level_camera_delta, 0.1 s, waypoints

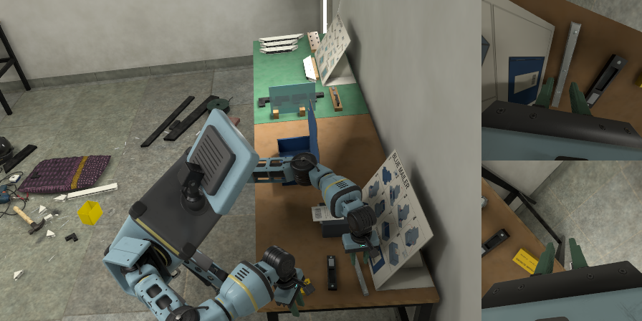R 24 1210 763, 21 97 -11, -47 0 -88, 28. L 253 1270 967, 0 100 -1, -100 0 -6, 31. Base. Camera 1326, -8 63 78, 99 12 0

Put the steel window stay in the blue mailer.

R500500500500500499500 L497532500500500500500 B500500500
